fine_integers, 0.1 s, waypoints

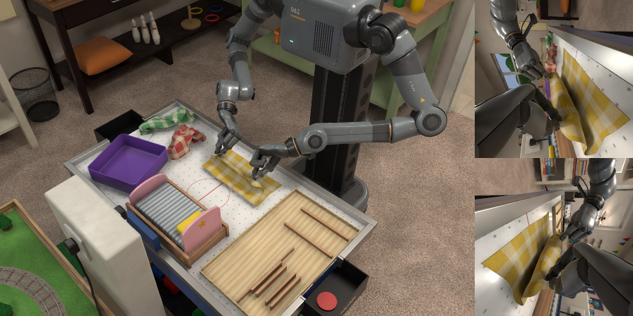R 499 -73 70, 80 0 -60, 5 100 6, 0, tips 13 42 122, 24 49 124, 6 45 64, -14 43 57. L 502 91 72, 81 -1 -59, -8 99 -12, 0, tips 14 -41 123, 24 -51 125, 6 -45 63, -14 -43 56. Base. Camera 1203 753 1070, -50 -52 -69, -70 72 -4
49923,-7341,7050,863,22109,448,0,1271,4224,12204,2363,4890,12442,560,4468,6358,-1358,4306,5656,50236,9123,7183,-1593,21928,-904,0,1389,-4139,12283,2378,-5063,12499,560,-4480,6317,-1357,-4287,5615,0,0,0

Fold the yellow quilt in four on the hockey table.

47475,-7352,5610,871,21032,377,77,1900,5761,11618,2168,2955,11461,560,4470,6348,-1342,4247,5607,47850,9163,5700,-1495,21510,-875,0,1912,-5870,11613,2193,-3041,11553,560,-4483,6308,-1325,-4124,5764,-13,0,8
